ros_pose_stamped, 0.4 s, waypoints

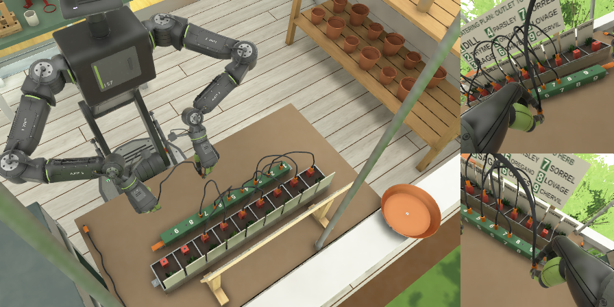R 521 -109 935, -4 23 -97, 100 7 -3, 1, tips 14 35 124, 16 58 125, 7 45 63, -10 43 56, -22 42 51. L 492 96 910, 8 -23 -97, -99 -15 -4, 0, tips 14 -37 124, 16 -60 126, 7 -45 62, -10 -43 56, -22 -42 51. Base. Camera 1132 -247 2206, -43 31 -85, 56 83 3
right_pose: {position: {x: 0.5214, y: -0.1088, z: 0.9352}, orientation: {x: -0.677, y: -0.726, z: -0.072, w: 0.096}}
right_gripper: {position: 0.0015}
right_thumb: {thumb_x: 0.0139, thumb_y: 0.0350, thumb_z: 0.1238}
right_index: {index_x: 0.0159, index_y: 0.0583, index_z: 0.1250}
right_middle: {middle_x: 0.0066, middle_y: 0.0446, middle_z: 0.0629}
right_ring: {ring_x: -0.0099, ring_y: 0.0428, ring_z: 0.0556}
right_little: {little_x: -0.0219, little_y: 0.0419, little_z: 0.0506}
left_pose: {position: {x: 0.4921, y: 0.0956, z: 0.9103}, orientation: {x: 0.751, y: -0.649, z: 0.105, w: 0.061}}
left_gripper: {position: 0.0004}
left_thumb: {thumb_x: 0.0140, thumb_y: -0.0371, thumb_z: 0.1245}
left_index: {index_x: 0.0157, index_y: -0.0600, index_z: 0.1264}
left_middle: {middle_x: 0.0068, middle_y: -0.0449, middle_z: 0.0625}
left_ring: {ring_x: -0.0097, ring_y: -0.0434, ring_z: 0.0556}
left_little: {little_x: -0.0221, little_y: -0.0420, little_z: 0.0507}
base: {forward: 0.0000, left: 0.0000, turn_left: 0.000}

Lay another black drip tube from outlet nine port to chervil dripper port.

right_pose: {position: {x: 0.5914, y: -0.1297, z: 0.9738}, orientation: {x: -0.658, y: -0.711, z: -0.167, w: 0.184}}
right_gripper: {position: 0.0000}
right_thumb: {thumb_x: 0.0159, thumb_y: 0.0477, thumb_z: 0.1196}
right_index: {index_x: 0.0180, index_y: 0.0451, index_z: 0.1199}
right_middle: {middle_x: 0.0066, middle_y: 0.0447, middle_z: 0.0629}
right_ring: {ring_x: -0.0104, ring_y: 0.0423, ring_z: 0.0562}
right_little: {little_x: -0.0215, little_y: 0.0419, little_z: 0.0505}
left_pose: {position: {x: 0.5136, y: 0.0168, z: 0.9447}, orientation: {x: 0.751, y: -0.612, z: 0.199, w: 0.146}}
left_gripper: {position: 0.0000}
left_thumb: {thumb_x: 0.0159, thumb_y: -0.0524, thumb_z: 0.1194}
left_index: {index_x: 0.0183, index_y: -0.0434, index_z: 0.1205}
left_middle: {middle_x: 0.0068, middle_y: -0.0450, middle_z: 0.0625}
left_ring: {ring_x: -0.0098, ring_y: -0.0436, ring_z: 0.0555}
left_little: {little_x: -0.0218, little_y: -0.0420, little_z: 0.0507}
